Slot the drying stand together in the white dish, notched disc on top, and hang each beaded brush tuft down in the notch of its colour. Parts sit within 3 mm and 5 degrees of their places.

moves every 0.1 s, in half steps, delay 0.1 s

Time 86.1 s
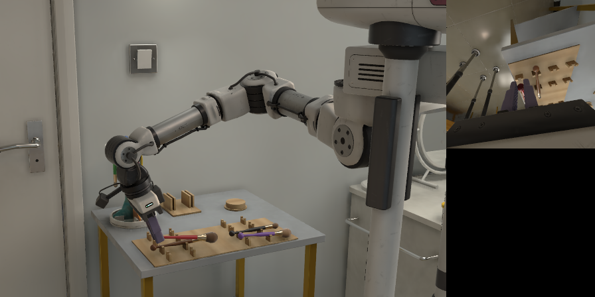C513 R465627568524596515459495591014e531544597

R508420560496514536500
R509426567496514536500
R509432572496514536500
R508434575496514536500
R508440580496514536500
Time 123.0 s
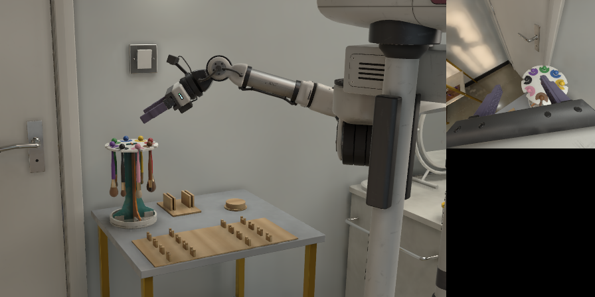C513 R450568621415553498496497600080e585561606

done
